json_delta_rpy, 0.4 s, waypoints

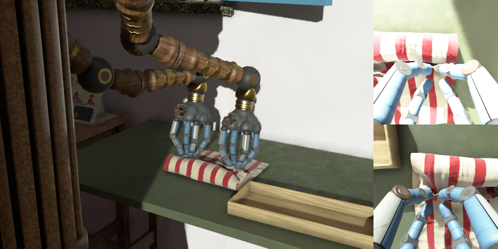R 664 -221 60, -24 2 -97, 74 66 -17, 24, tips 0 -22 179, 22 0 178, 0 21 178, -21 0 178. L 680 -28 59, -24 2 -97, -64 75 18, 27, tips 0 24 179, 23 0 179, 0 -22 179, -22 0 179. Base. Camera -720 -799 675, 83 46 -31, 48 -88 -1

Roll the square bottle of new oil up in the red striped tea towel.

{"right": {"position": {"x": -3.2, "y": 1.1, "z": 42.6}, "rotation": {"roll": -0.8, "pitch": -9.1, "yaw": 0.0}, "grip": 0.18, "thumb": {"thumb_x": 0.0, "thumb_y": -5.3, "thumb_z": -0.6}, "index": {"index_x": 6.3, "index_y": -0.4, "index_z": 0.2}, "middle": {"middle_x": 0.0, "middle_y": 6.1, "middle_z": -0.2}, "ring": {"ring_x": -6.3, "ring_y": 0.0, "ring_z": 0.5}}, "left": {"position": {"x": 9.4, "y": 49.8, "z": 34.7}, "rotation": {"roll": -0.2, "pitch": -5.9, "yaw": 0.0}, "grip": 0.18, "thumb": {"thumb_x": 0.0, "thumb_y": 3.0, "thumb_z": -0.1}, "index": {"index_x": 4.6, "index_y": -0.1, "index_z": -0.3}, "middle": {"middle_x": 0.1, "middle_y": -5.2, "middle_z": 0.0}, "ring": {"ring_x": -5.2, "ring_y": -0.3, "ring_z": 0.2}}}
